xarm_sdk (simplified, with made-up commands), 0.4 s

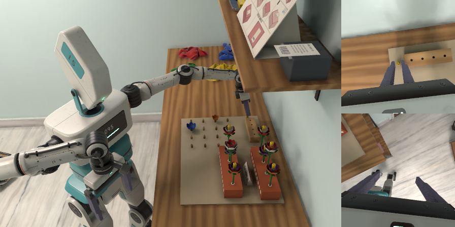R 384 -217 341, 0 0 -100, 0 -100 0, 128. L 424 772 68, 20 14 -97, 57 -82 0, 22. Base. Camera 945 -559 1164, -50 61 -61, 80 59 -8
right.set_servo_cartesian([383.6, -216.9, 340.7, -180.0, -0.1, -0.1])
right.set_gripper_position(850)
left.set_servo_cartesian([423.6, 771.9, 68.5, 180.0, -14.0, 34.9])
left.set_gripper_position(144)
base.move(0.0, 0.0, 0.0)

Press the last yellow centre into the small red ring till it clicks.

right.set_servo_cartesian([383.6, -216.9, 340.6, -180.0, -0.1, -0.1])
left.set_servo_cartesian([422.6, 772.4, 51.5, 180.1, -14.0, 34.9])
